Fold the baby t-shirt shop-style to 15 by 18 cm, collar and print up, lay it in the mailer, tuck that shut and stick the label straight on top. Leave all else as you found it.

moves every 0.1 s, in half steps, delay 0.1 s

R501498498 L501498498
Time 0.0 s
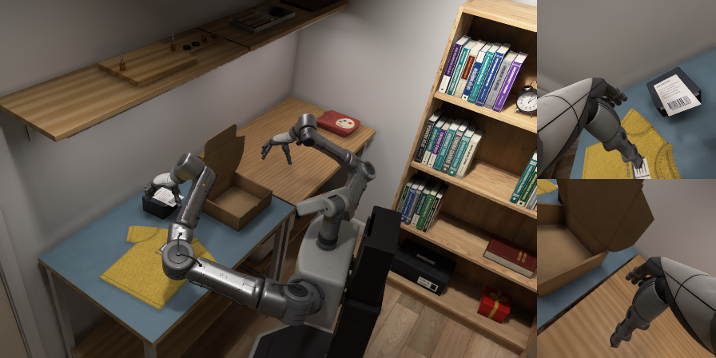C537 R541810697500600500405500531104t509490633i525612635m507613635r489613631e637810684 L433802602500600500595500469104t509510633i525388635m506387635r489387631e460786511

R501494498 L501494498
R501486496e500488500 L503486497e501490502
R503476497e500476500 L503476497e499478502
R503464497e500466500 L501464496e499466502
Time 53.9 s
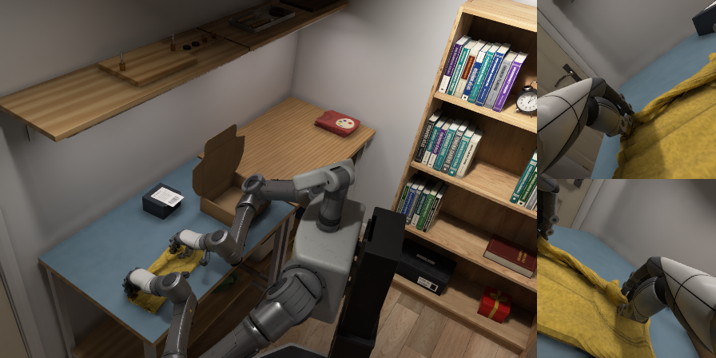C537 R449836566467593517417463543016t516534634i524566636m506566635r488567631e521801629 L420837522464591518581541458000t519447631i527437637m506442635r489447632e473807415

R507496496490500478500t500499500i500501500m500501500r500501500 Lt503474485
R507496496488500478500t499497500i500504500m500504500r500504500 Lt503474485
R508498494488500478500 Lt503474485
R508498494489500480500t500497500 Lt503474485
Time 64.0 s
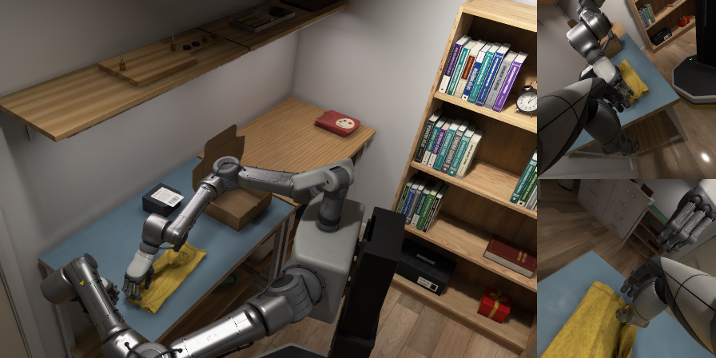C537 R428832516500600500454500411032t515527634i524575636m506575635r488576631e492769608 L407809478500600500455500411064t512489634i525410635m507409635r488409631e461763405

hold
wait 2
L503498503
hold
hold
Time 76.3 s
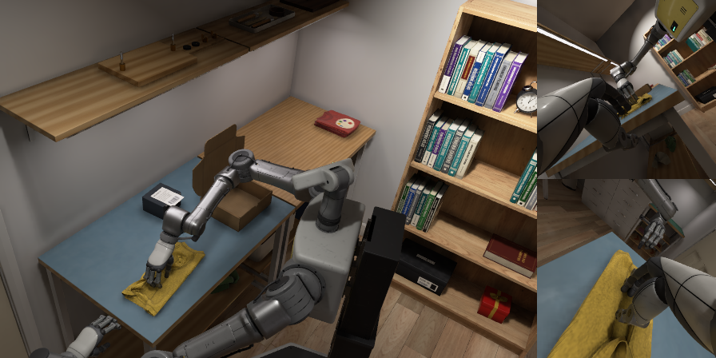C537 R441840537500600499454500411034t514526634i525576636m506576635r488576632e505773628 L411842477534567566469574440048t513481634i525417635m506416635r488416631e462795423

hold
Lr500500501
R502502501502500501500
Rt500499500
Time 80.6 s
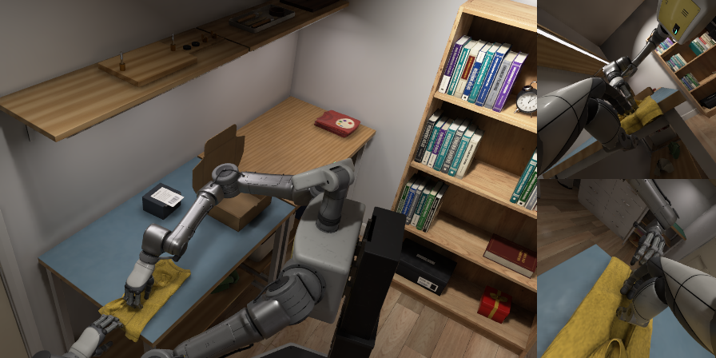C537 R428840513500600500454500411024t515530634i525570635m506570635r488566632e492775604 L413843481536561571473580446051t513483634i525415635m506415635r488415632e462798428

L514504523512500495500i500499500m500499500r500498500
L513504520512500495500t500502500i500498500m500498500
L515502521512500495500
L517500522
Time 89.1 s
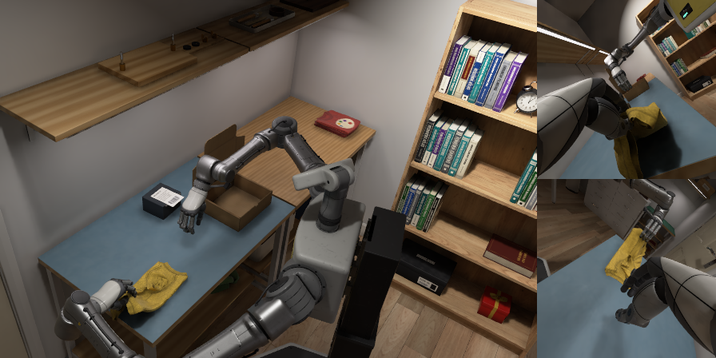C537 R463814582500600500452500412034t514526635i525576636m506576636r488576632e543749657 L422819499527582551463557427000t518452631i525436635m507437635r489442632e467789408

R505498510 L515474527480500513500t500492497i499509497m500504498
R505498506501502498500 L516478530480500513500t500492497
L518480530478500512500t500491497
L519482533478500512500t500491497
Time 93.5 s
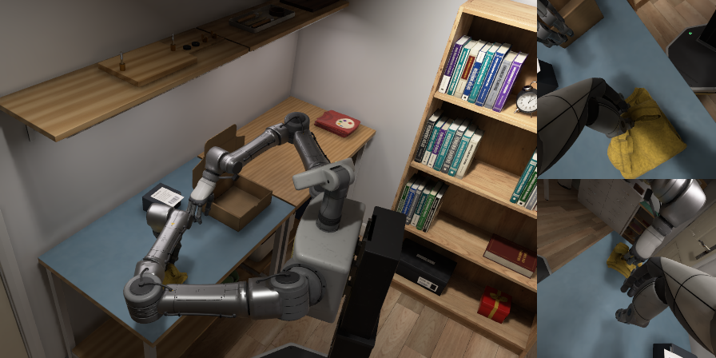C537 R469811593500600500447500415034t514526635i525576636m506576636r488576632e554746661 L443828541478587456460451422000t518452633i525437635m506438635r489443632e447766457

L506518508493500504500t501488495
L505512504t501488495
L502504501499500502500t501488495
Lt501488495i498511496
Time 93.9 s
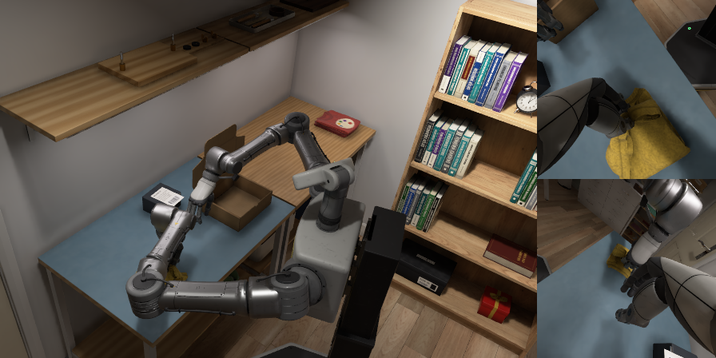C537 R469811593500600500447500415034t514526635i525576636m506576636r488576632e554746661 L444832542476585452461447425000t518452633i525437635m507438636r489443632e447768462

Lt501488495
L503498497t501488495
Lt501488495
Lt501488495
R501498496 Lt501488495
Lt501488495
Lt501488495
Lt501488495
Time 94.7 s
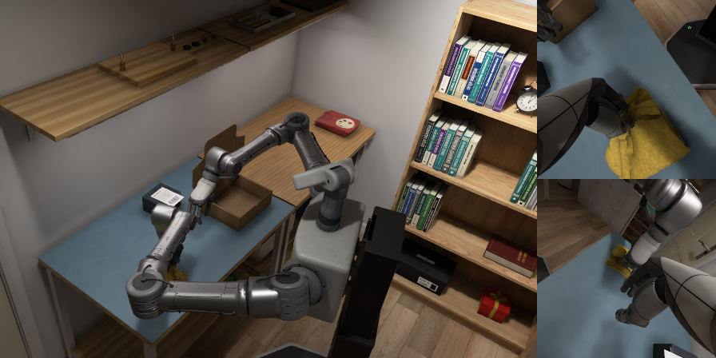C537 R469811593500600500447500415034t514526635i525576636m506576636r488576632e554746661 L444832542476585453461447425000t518453633i525438635m507438636r489443632e447768462

Lt501488495
Lt501488495
Lt501488495
Lt501488495
Lt500490496i499510497m500504498
Lt499498499i499505499m500501499r500496500
Lt498508501i500499500m500498500r500492500
Lt498511502i500497500m500497500r500491500
Lt498511502i500496500m500496500
Lt499506501m500498500r500498500
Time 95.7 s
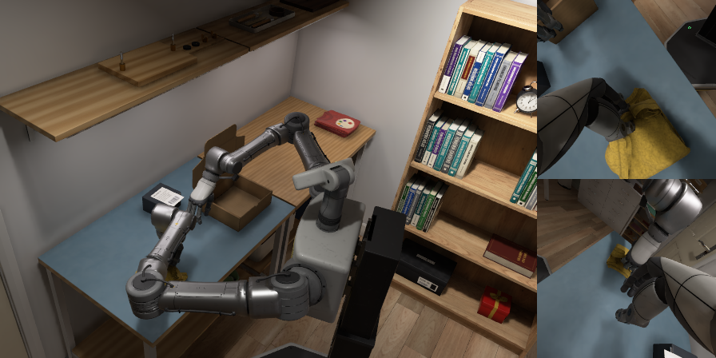C537 R469811593500600500447500415034t514526635i525576636m506576636r488576632e554746661 L444832542476585453461447425011t516463635i525436636m507435635r489435631e447768462

Lt500501500i500499500
hold
Lt500502500i500498500m500498500r500498500
L502498501502500499500t499503500i500497500m500496500r500496500
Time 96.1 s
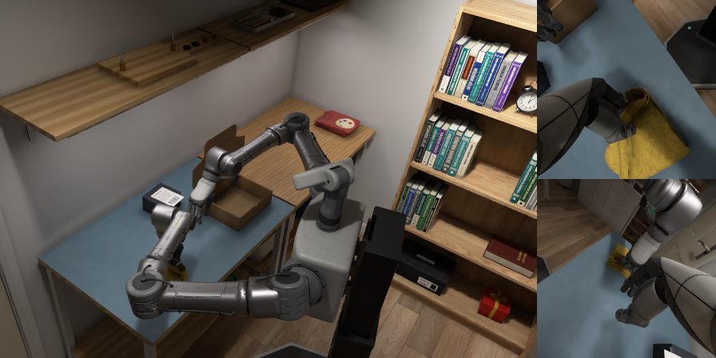C537 R469811593500600500447500415034t514526635i525576636m506576636r488576632e554746661 L444832542476585453461447425013t516464635i525435636m507435635r489434631e447768462

L503498505505500497500m500498500r500497500
L504498507505500497500t499504500i500495500m500496500r500495500
L507498511505500497500t500502500i500498500m500499500r500498500
L511498514505500497500t499504500i500496500m500495500r500496500
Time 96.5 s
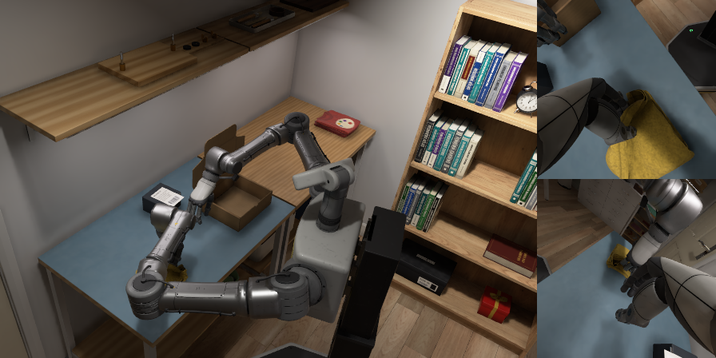C537 R469811593500600500447500415034t514526635i525576636m506576636r488576632e554746661 L444832545477587455460450423023t515469635i525429636m507430635r489429631e447769462

L510496515507500498500t500501500i500499500m500499500r500499500
L508494515507500496500t499504500i500496500m500496500r500496500
R501498496 L508490509507500496500t500501500i500499500m500499500r500499500
L504484501512500495500t499505500i500496500m500495500r500496500
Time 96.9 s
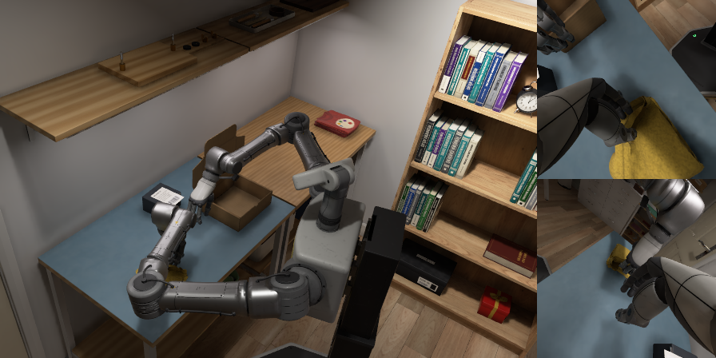C537 R469811593500600500447500415034t514526635i525576636m506576636r488576632e554746661 L446831548479589459459454421028t515471635i525427636m507427635r489426632e447769463

L499478496514500494500t500501500i500499500m500499500r500499500
L498470493515500492500t499504500i500496500m500496500r500496500
L500462492513500491500t500501500i500499500m500499500r500499500
L498454491513500491500t499504500i500496500m500496500r500496500
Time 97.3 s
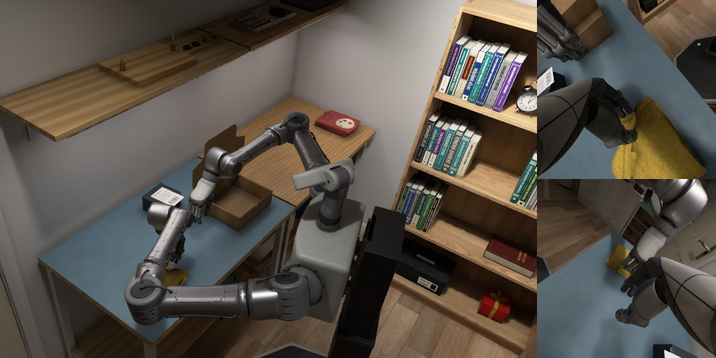C537 R469811593500600500447500415034t514526635i525576636m506576636r488576632e554746661 L446826548484593468457464417035t514474635i525424636m507424636r488423632e447770458

L500462494510500495500t499504500i500496500m500496500r500497500
Li500497500r500497500
L501496498502500499500
hold
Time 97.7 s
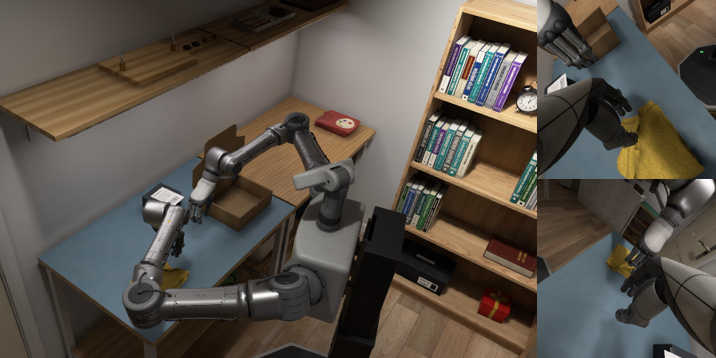C537 R469811593500600500447500415034t514526635i525576636m506576636r488576632e554746661 L446820548487596474456471415043t514479635i525420636m507419636r488419632e447768454

L501498496
L496494486504498499500t500502500i500498500m500499500r500498500
L486486469512498495500
L478482456517500491500
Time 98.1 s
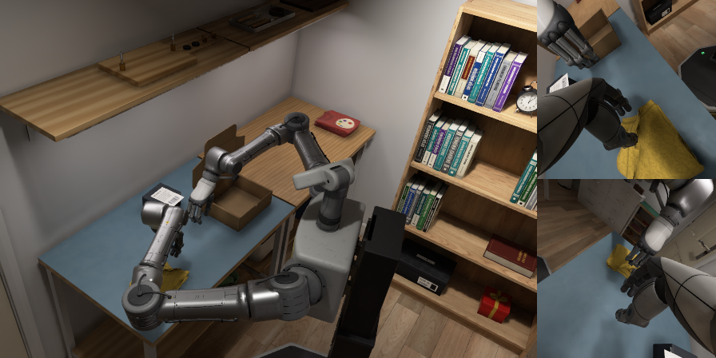C537 R469811593500600500447500415034t514526635i525576636m506576636r488576632e554746661 L445820546488596476456473414044t514479635i525419636m507419636r488418632e447768452

L477482451520500489500t500502500i500498500m500498500r500498500
L476486453520500489500
L478488456520500489500t500503500i500497500m500497500r500497500
L477490458520500489500t500501500i500499500m500499500r500499500e515510444
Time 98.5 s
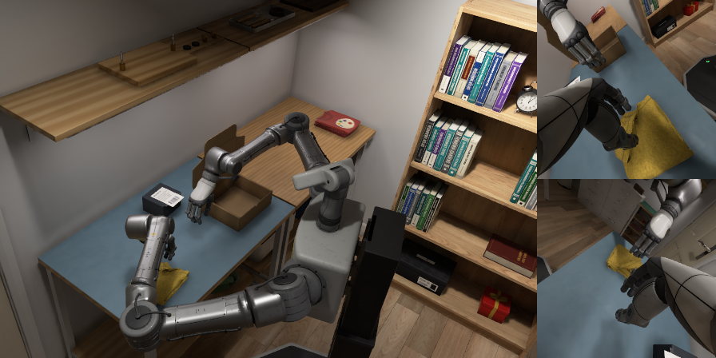C537 R469811593500600500447500415034t514526635i525576636m506576636r488576632e554746661 L440816536496600493454491411049t513482635i525416636m507416636r488416632e450771435

L478494456520500489500t500503500i500497500m500497500r500497500e516510446
L478496456520500489500i500499500m500498500r500498500
L479496458520498489500t499504500i500496500m500496500r500496500
L478498460520498489500t500502500i500499500m500499500r500499500
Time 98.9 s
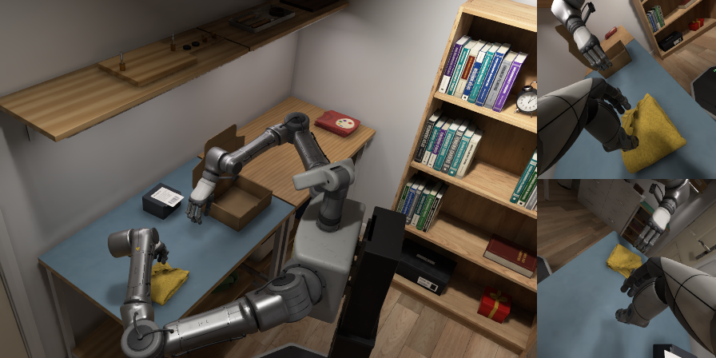C537 R469811593500600500447500415034t514526635i525576636m506576636r488576632e554746661 L436815529503600506455506411054t513484635i525414636m507414636r488413632e453773426

L478500460518500489500t500503500i500497500m500497500r500497500
L480502461518502489500
L480506461519500491500i500498500
L482508461519500491500t500502500i500498500m499498500r500498500
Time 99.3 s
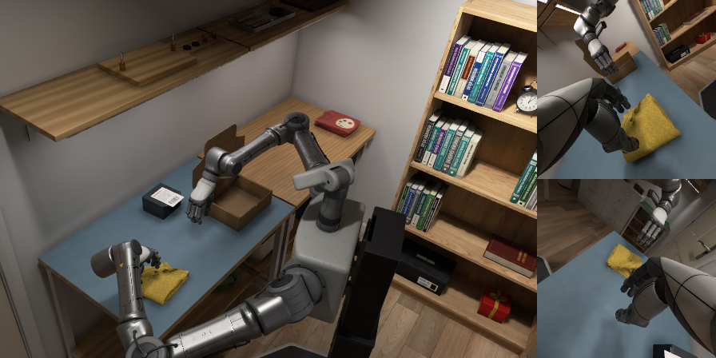C537 R469811593500600500447500415034t514526635i525576636m506576636r488576632e554746661 L431816520511597522456525414060t512487635i525411636m507411636r488410632e458778416

L482510463518500489500
L482514463518500489500t500502500i500498500m500498500r500498500
L481516465518500489500
L483518466519500491500t500502500i500498500
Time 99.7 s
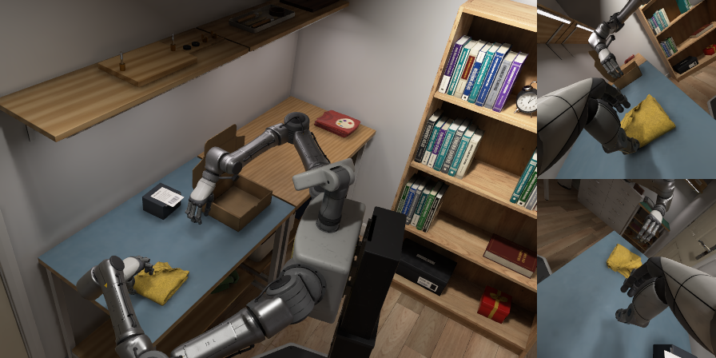C537 R469811592500600500447500415034t514526635i525576636m506576636r488576632e554746661 L427819513518592535459540418064t512489635i525409636m507409636r488408632e462785412

L483520466519500491500m500499500r500499500
L489516474515500492500e508518500
L495506488
hold
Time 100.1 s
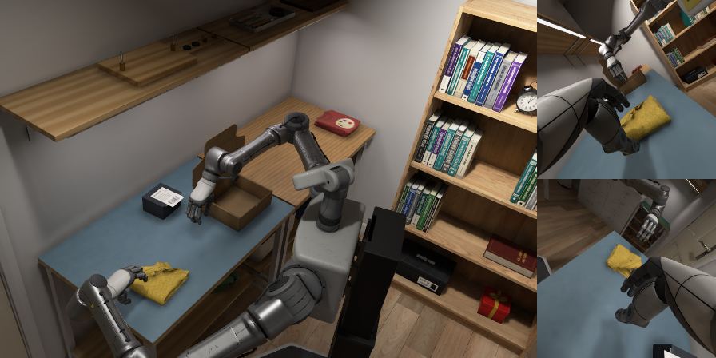C537 R469811592500600500447500415034t514526635i525576636m506576636r488576632e554746661 L424822508523586545461551423066t512490635i525408636m507408636r488408632e465789411

L502498501
hold
L506500508493500502500
L513502520485500508500
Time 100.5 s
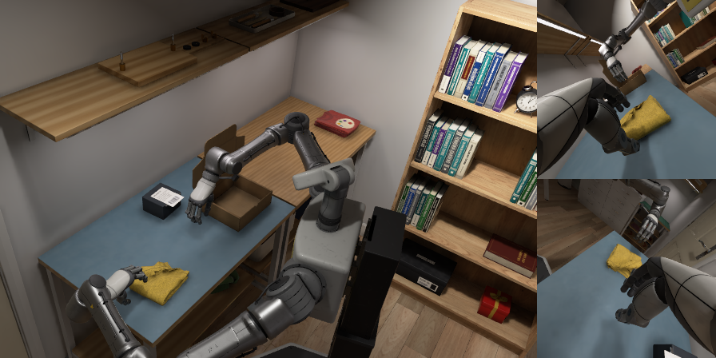C537 R469811592500600500447500415034t514526635i525576636m506576636r488576632e554746661 L425822509523587543461549422066t512490635i525408636m507408636r488407632e464788411

L516506530477500514500
L518508532475500515500
L518508532475500513500
L516510530475500513500
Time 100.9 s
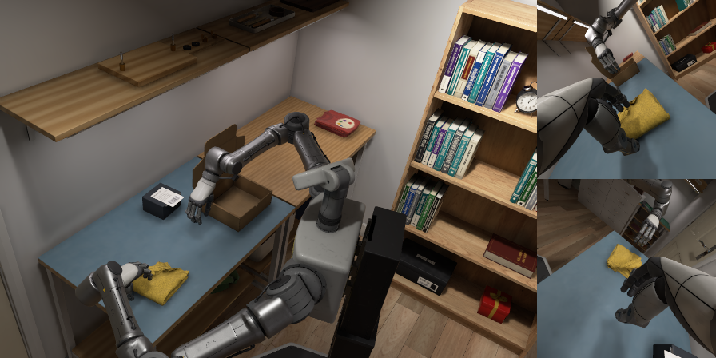C537 R469811592500600500447500415034t514526635i525576636m506576636r488576632e554746661 L427824514515595529457533416066t512490635i525408636m507408636r488407632e462785413

L513512525475500513500
L513512520475500513500
L512512516475500513500
L509514513475500513500
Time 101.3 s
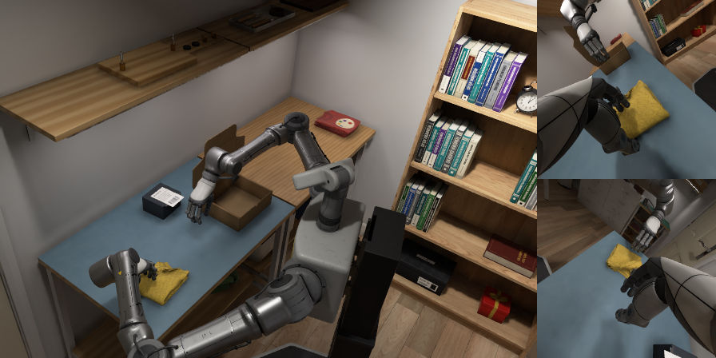C537 R469811592500600500447500415034t514526635i525576636m506576636r488576632e554746661 L429827519506599511455512411066t512490635i525408636m507408636r488407632e458780418

L506516508482500511500
L503516503492502506500
L502518499
L501520496500500500500
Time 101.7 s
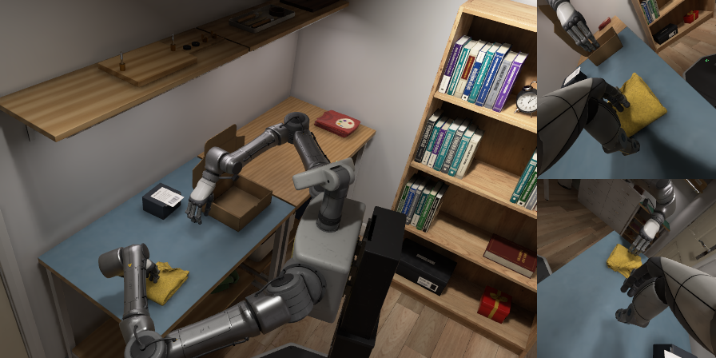C537 R469811593500600500447500415034t514526635i525576636m506576636r488576632e554746661 L430832520500600499454500411066t512490635i525408636m507408636r488407632e456779422

L502524499e501508504
L502524499
L502524499
L502526499
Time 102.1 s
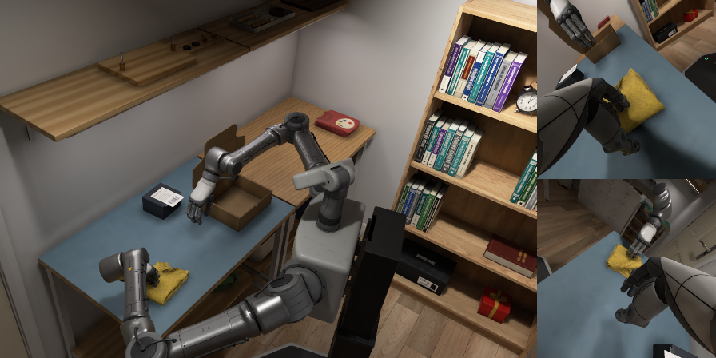C537 R469811593500600500447500415034t514526635i525576636m506576636r488576632e554746661 L430837520500600499454500411066t512490635i525408636m507408636r488407632e456781422

L502522499
hold
Lt500500499
hold
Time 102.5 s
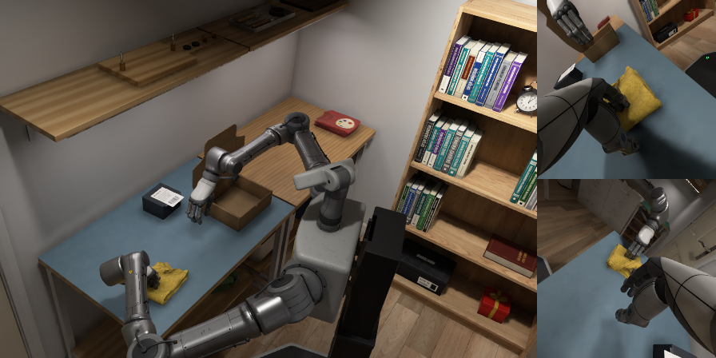C537 R469811592500600500447500415034t514526635i525576636m506576636r488576632e554746661 L430839520500600500454501411066t512490634i525408636m507409635r488407632e457782423

hold
L498508493m500498500
L497510491
L494512486i499500500
L492512483495500503500m499500501
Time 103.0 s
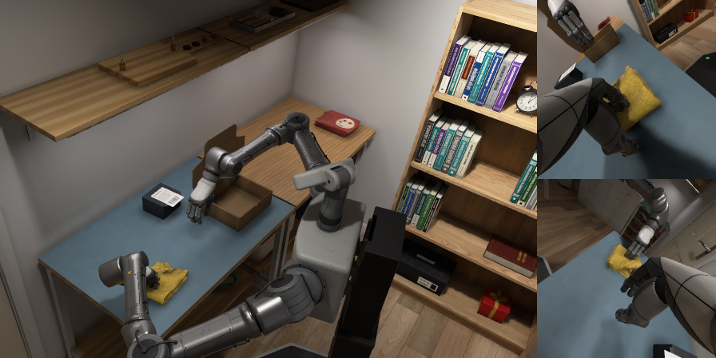C537 R469811593500600500447500415034t514526635i525576636m506576636r488576632e554746661 L429839519501600501454501411068t512490634i525406635m507406635r488407632e457783422

L490512478
L488512476i499504500m499502501
L488512471i500505500m500503501
L487512467i500506500m500504501
